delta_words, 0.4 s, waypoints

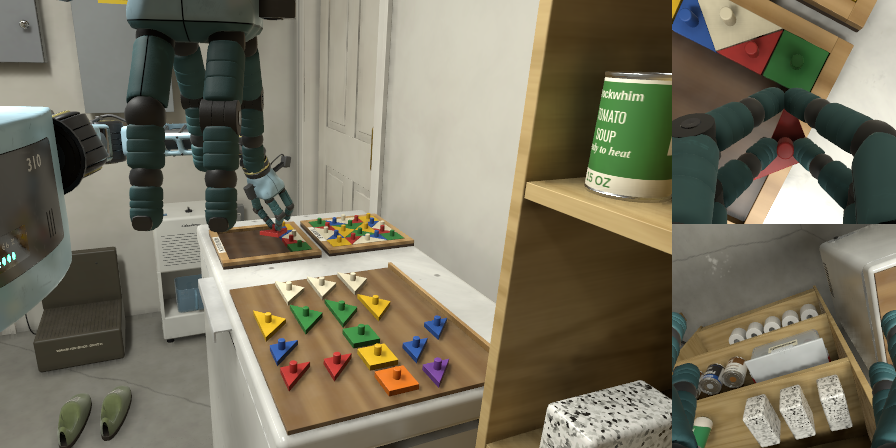R -77 75 307, 0 100 0, -3 0 100, 112, tips 19 -66 131, 19 66 131, -19 66 131, -19 -66 131. L -124 376 1118, 29 91 29, 73 -2 -68, 0, tips 19 7 130, 19 -7 131, -19 -11 132, -19 13 131. Base. Camera 473, 1 32 95, 100 -2 0

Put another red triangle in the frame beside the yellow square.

R right 0 L left 38 down 15 away 136 tipaway 1 ccw 35 tipleft 1t500498499i500504498m500508497r500493498 B500500500
